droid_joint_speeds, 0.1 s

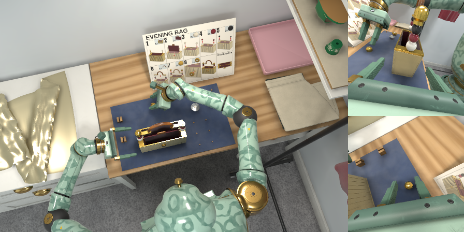R joints 90 31 -87 76 -100 60 -41, 649 -88 71, 26 53 -81, 90 -44 0, 45. L joints 68 42 -68 87 -63 71 -103, 505 71 97, -17 -93 -31, -98 18 1, 110. Torso joints 247. Base. Camera 148 23 1386, 29 -13 -95, -40 -92 0

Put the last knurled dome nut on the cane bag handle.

[-0.13, -0.05, 0.00, -0.12, 0.02, -0.10, -0.09, 0.62, -0.03, -0.13, -0.05, 0.13, -0.11, -0.30, 0.19, 0.00, 0.000, 0.000, 0.000, 0.00]
